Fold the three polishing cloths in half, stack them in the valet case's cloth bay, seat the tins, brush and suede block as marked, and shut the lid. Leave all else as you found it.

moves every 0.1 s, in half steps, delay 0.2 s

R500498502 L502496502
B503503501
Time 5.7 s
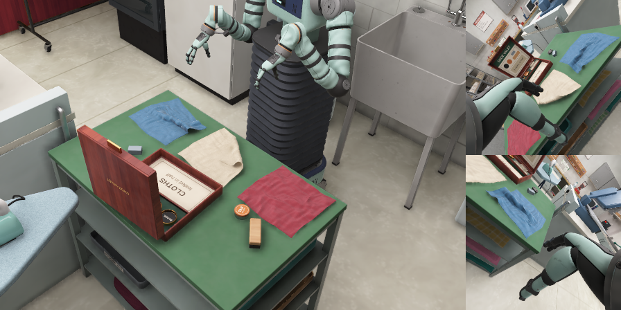C542 R476791728500600500420500440081t513490603i518589604m503590605e532790788 L543766650500600500580500560081t513510603i518411604m503410605e614774660

B510510505
B519519511
B528527516
B536534519
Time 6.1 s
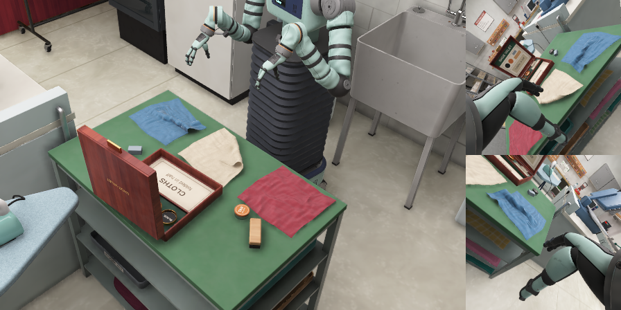C542 R476790722500600499421500439081t513490603i518589604m503590605e531790781 L545765646500600499579500561081t513510603i518411604m503410605e615774654

L497504490 B541540521
B543542523
B543542524
B540540522
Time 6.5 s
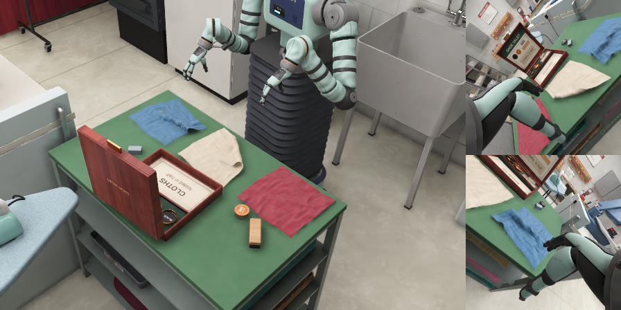C542 R475791693500600500425500434081t513490603i518589604m503590605e527790761 L547766621500600500575500566081t513510603i518411604m503410605e617774639

B536536519
R503494508 B530529516
B522521512
B513512507
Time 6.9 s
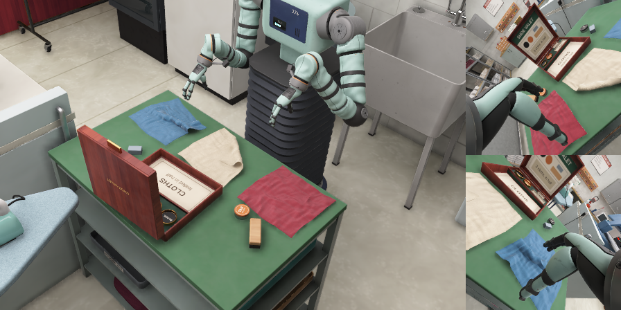C542 R477791659500600501429501429081t513490603i518589604m503590605e524790727 L555766592500600501571500571081t513510603i518411604m503410605e623773612

hold
hold
hold
hold
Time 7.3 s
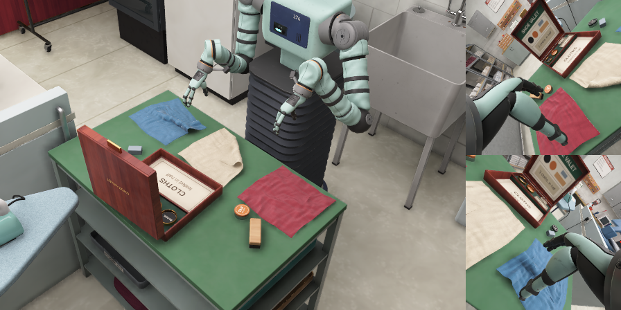C542 R477791654500600501430500428081t513490603i518589604m503590605e524790722 L556766588500600500570500572081t513510603i518411604m503410605e624773608

hold
hold
hold
hold
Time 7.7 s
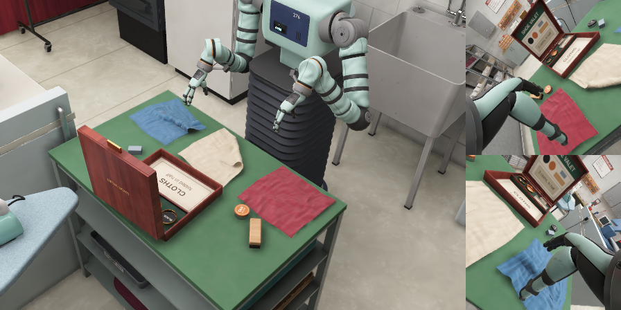C542 R477791655500600500430500428081t513490603i518589604m503590605e523790722 L556766588500600500570500572081t513510603i518411604m503410605e624774608

hold
hold
L498496502
L485492506500504502500
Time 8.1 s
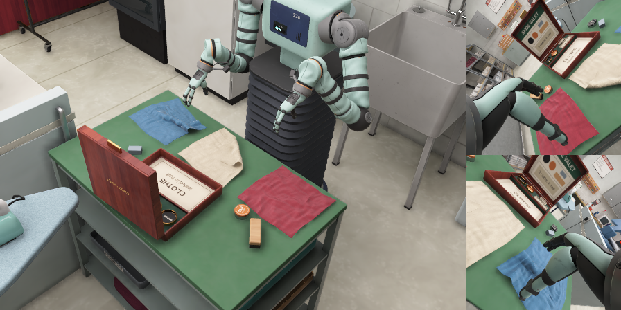C542 R477791655500600500430500428081t513490603i518589604m503590605e524790722 L556765589500600500570500572081t513510603i518411604m503410605e624774608

L460484518500510504500e481478474
L434474531502514504500e471456450
L417466541502518504500e459438437
L410466550502520504500e451418430
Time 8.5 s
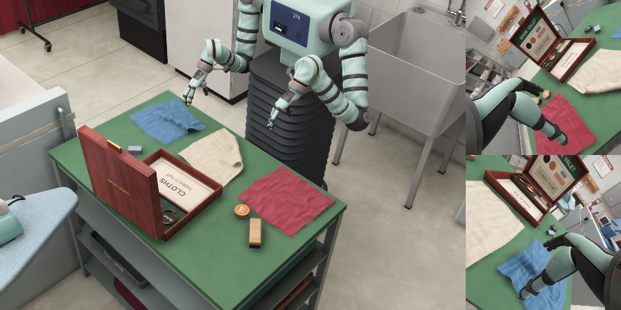C542 R477791655500600500430500428081t513490603i518589604m503590605e523790722 L549764591498600500573501568081t513510603i518411604m503410605e622772606

L412470550502518502500e451400430
L425474540500510498500e455384437
L443480524500502496500e464372448
L459484503500494496500e476370459
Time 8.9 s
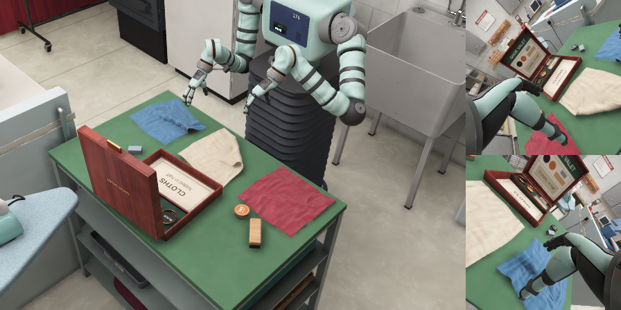C542 R477791655500600500430500428081t513490603i518589604m503590605e524790722 L530758601498600501581501558081t513510603i518411604m503410605e611753591

L474484483500486498500e485378474
L483482470500480500500e498390484
L492480463500480502500e505408492
L500482468500484504500e510432497
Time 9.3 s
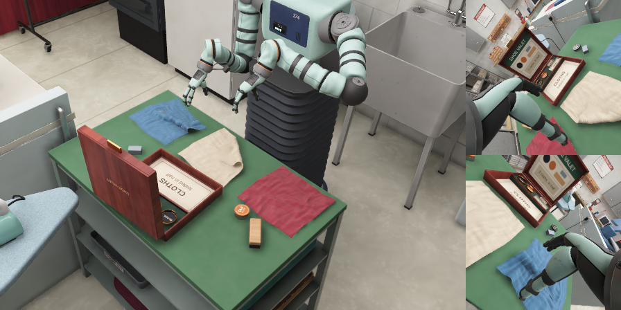C542 R477791655500600500430500428081t513490603i518589604m503590605e524790722 L522755599502600500577498564081t513510603i518411604m503410605e605726581

L502486478500490504500e506464501
Le504484500
L500496500500498500500
hold
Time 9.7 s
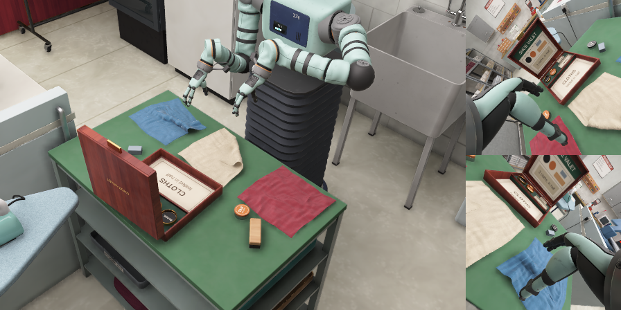C542 R477791655500600500430500428081t513490603i518589604m503590605e524790722 L521752593500600500570500572081t513510603i518411604m503410605e607709580

hold
hold
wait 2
L502494504
hold
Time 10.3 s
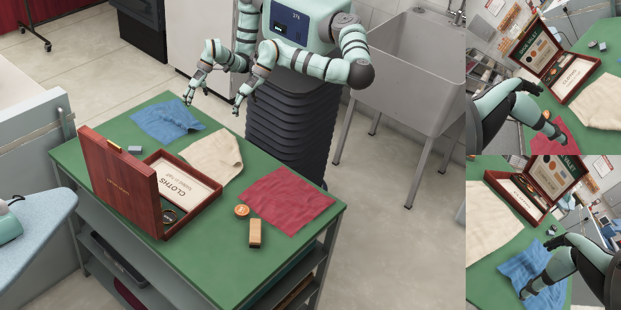C542 R477791655500600500430500428081t513490603i518589604m503590605e524790722 L521752593500600500569500572081t513510603i518411604m503410605e607709580

hold
hold
R502492496498498500500
R507478477494494501500e481498492
R518456450485488504500e455492487
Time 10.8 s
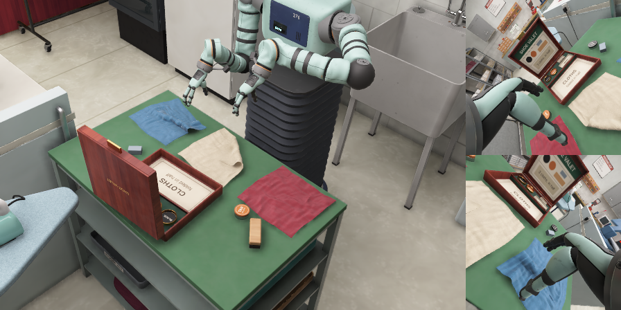C542 R477791654500600500430500428081t513490603i518589604m503590605e524790722 L521752593500600500569500572081t513510603i518411604m503410605e607709580

R531434423479482506500e432484478
R549418407475474505500e411470468
R569410405475468503500e392454462
R584414413480464502500e378434456
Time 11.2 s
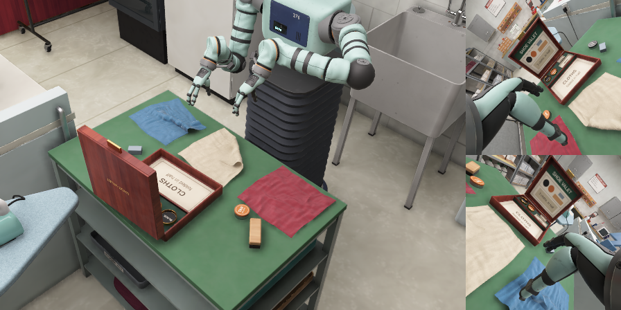C542 R484777637497599486441487420081t513490603i518589604m503590605e510786716 L521752593500600500569500572081t513510603i518411604m503410605e607709580

R586428431490466501500e372412453
R576446454500474498500e372388453
R551466476510484497500e379366462
R519480494518498498500e396352472
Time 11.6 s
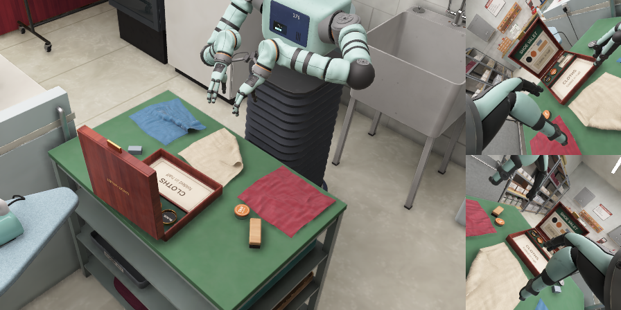C542 R500763622499597478460479411081t513490603i518589604m503590605e490773708 L521752593500600500569500572081t513510603i518411604m503410605e607709580

R485484508520512498500e415346484
R458482519520524498500e432348498
R441476526516534498500e451358507
R435470525512536497500e468376515
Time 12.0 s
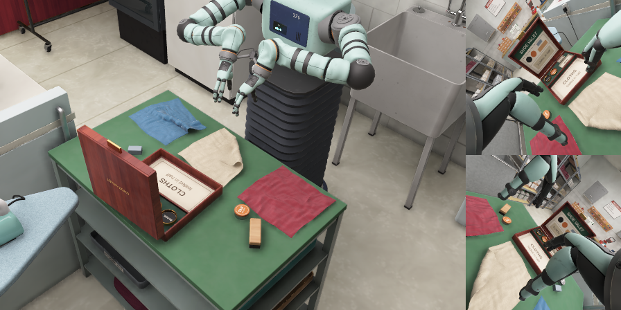C542 R502760621499600491458491410081t513490603i518589604m503590605e467742702 L521752593500600500569500572081t513510603i518411604m503410605e607709580

R439468523508534497500e482400516
R451470521504530498500e490426515
R470478515502520500500e495458509
R487488507502508500500e500480502
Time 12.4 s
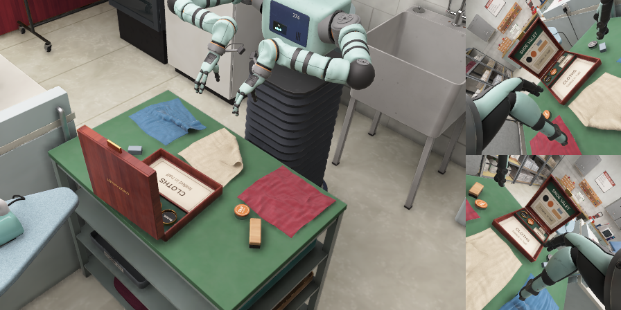C542 R487754627500600499433499426081t513490603i518589604m503590605e458711706 L521752593500600500569500572081t513510603i518411604m503410605e607709580

hold
R502496502500500500500
hold
hold
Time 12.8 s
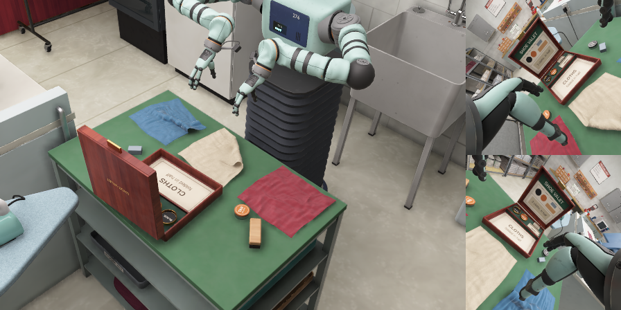C542 R485752627500600500430500428081t513490603i518589604m503590605e458708706 L521752593500600500569500572081t513510603i518411604m503410605e607709580

hold
hold
R502496504
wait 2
R502496502
R502502502 L502500502
R500514502e498508498 L500512502e496514498
R500526502e496516496 L500528502e494528495
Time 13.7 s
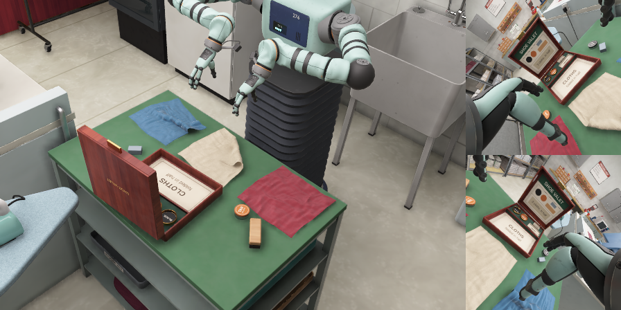C542 R485752628500600500430500428081t513490603i518589604m503590605e458708706 L521752593500600500569500572081t513510603i518411604m503410605e607709580

R500538500e495526493 L500540502e495538493
R500544500e493530491 L500544500e495540493
R500544502e493534493 L500542500500500498500e493542491
R502534502500500498500e493530493 L500534502e493538491
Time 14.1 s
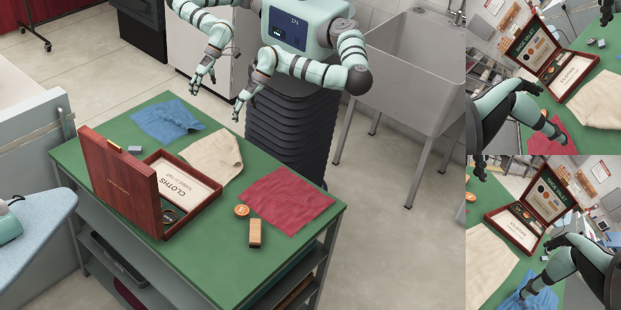C542 R485760628500600500430500428081t513490603i518589604m503590605e458711705 L521760593500600500569500572081t513510603i518411604m503410605e606714579

R502530502e493528493 L502530504e495534491
R502534504e493532491 L502534504e495538491
R502534504e493532491 L502534502e495536491
R500530502e493530491 L502530502e495534491
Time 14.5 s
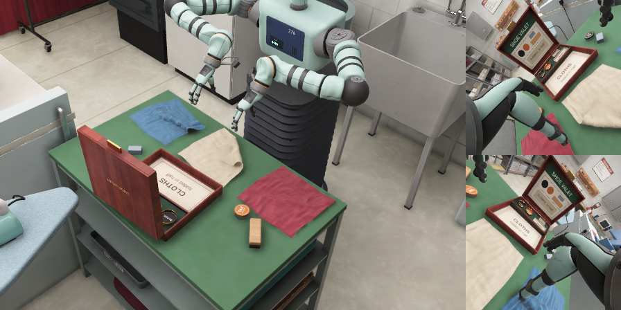C542 R485771628501600500430501428081t513490603i518589604m503590605e455720704 L521770593501600501569499572081t513510603i518411604m503410605e605725577

R500528502e493530489 L500528502e495534491
R502530502e493528489 L500530502e495534491
R502528502e493528489 L502528502e495532491
R502528502e491528489 L502530502e495534489
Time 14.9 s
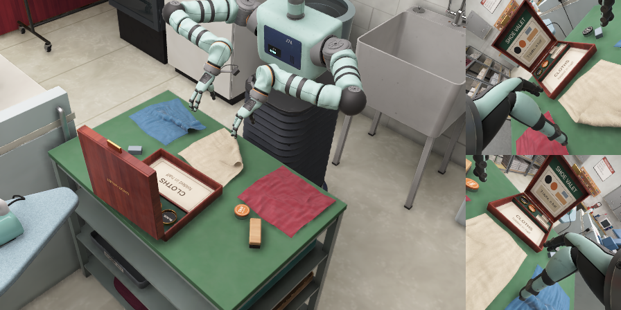C542 R485778628501600500430501428081t513490603i518589604m503590605e453726702 L521778593501600501569499572081t513510603i518411604m503410605e604732575

R502534502e491530489 L502534504e493538489
R500530502e491526489 L502530502e493534489
R502520504500500502500e493518489 L502520502e495530489
R504510504e495508491 L502510504500500502500e495522491
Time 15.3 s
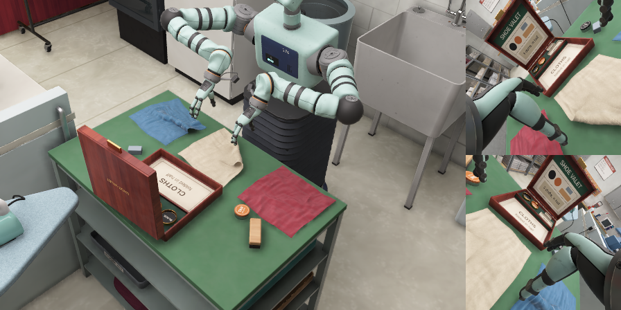C542 R485785627501600500430501428081t513490603i518589604m503590605e452731701 L521785593501600500569499572081t513510603i518411604m503410605e603738573

R504496502e500496496 L502496504
hold
hold
R502502504
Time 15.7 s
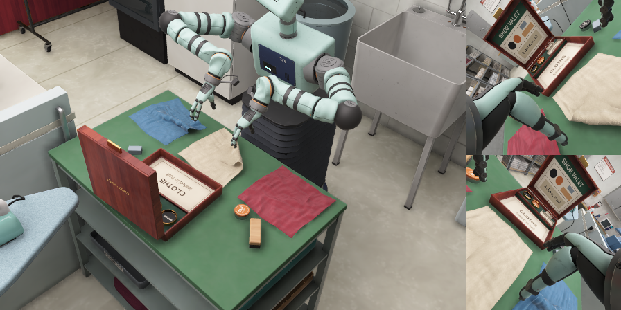C542 R485786627500600500430500428081t513490603i518589604m503590605e451732699 L521787593500600500569500572081t513510603i518411604m503410605e603742572

hold
L498502500500504498500
R500500504 L500506504500510498500
R501500506 L501512508500516496500
